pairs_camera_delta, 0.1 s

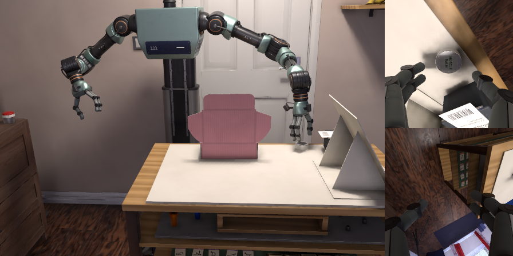R -466 -72 1627, 38 92 -4, 88 -37 -31, 74, tips 0 -46 146, 12 45 147, -12 45 147. L 470 29 1520, 13 97 19, 75 -22 63, 81, tips 0 49 146, 12 -49 147, -12 -49 147. Base. Camera 592, -3 -95 -32

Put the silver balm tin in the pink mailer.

R: position x=+0 y=+0 z=+0 grip=-1 thumb thumb_x=+0 thumb_y=+1 thumb_z=+0 index index_x=+0 index_y=+0 index_z=+0 middle middle_x=+0 middle_y=+0 middle_z=+0 | L: position x=+2 y=+30 z=+10 rotation rx=-0.1 ry=+0.0 rz=-0.1 grip=-4 thumb thumb_x=+0 thumb_y=-3 thumb_z=+0 index index_x=+0 index_y=+4 index_z=+0 middle middle_x=+0 middle_y=+3 middle_z=+0 | base forward=+0 left=+0 turn_left=+0.0
